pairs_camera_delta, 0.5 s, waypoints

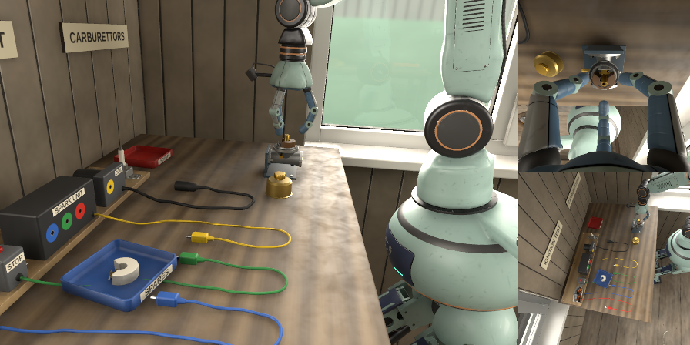R 67 -108 882, -5 93 35, 60 -26 76, 52, tips 0 -34 147, 29 17 146, -29 17 147. Base. Camera 325, 4 -93 -36

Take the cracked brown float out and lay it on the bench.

position x=-1 y=+29 z=+12 rotation rx=+0.0 ry=+0.0 rz=-0.1 grip=+1 thumb thumb_x=+0 thumb_y=+0 thumb_z=+0 index index_x=+0 index_y=+0 index_z=+0 middle middle_x=+0 middle_y=+0 middle_z=+0
